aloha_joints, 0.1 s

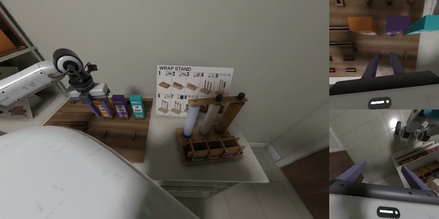R joints -1 116 21 111 -58 97 -152, 340 -390 311, 0 0 -100, 0 100 0, 128. L joints 122 112 -110 128 -98 101 57, 272 480 139, 8 6 -100, 64 -77 1, 42. Torso joints 356. Base. Head 34 45. Camera 137 46 527, 59 39 -71, 56 -83 0
[2.122, 1.957, -1.920, 2.237, -1.704, 1.766, 0.991, 0.33, -0.018, 2.026, 0.364, 1.942, -1.018, 1.693, -2.646, 1.00, 0.356, 0.000, 0.000, 0.000, 0.593, 0.786]

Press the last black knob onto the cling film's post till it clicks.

[2.018, 2.049, -1.868, 2.151, -1.740, 1.725, 0.854, 0.33, -0.018, 2.032, 0.369, 1.936, -1.013, 1.697, -2.649, 1.00, 0.353, 0.000, 0.000, 0.000, 0.592, 0.786]
